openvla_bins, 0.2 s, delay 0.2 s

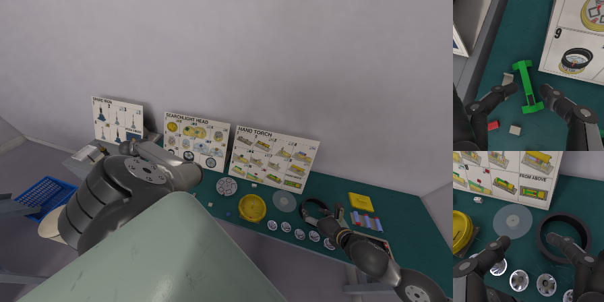R 353 246 615, -5 -12 99, 100 -4 4, 49, tips 0 -34 145, 23 103 129, 0 32 147, -23 100 131. L -446 24 925, 2 15 99, 99 14 -4, 27, tips 0 23 145, 23 -101 130, 0 -22 146, -23 -103 129. Base. Head 46 46. Camera 765, 0 -69 -72

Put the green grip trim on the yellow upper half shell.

128 128 128 128 128 128 99 128 128 128 128 128 128 128 128 128 128 128 128 127 130 135 132 110 111 57 128 128 128 128 128 128 128 128 128 128 128 128 128 128 128 128 128
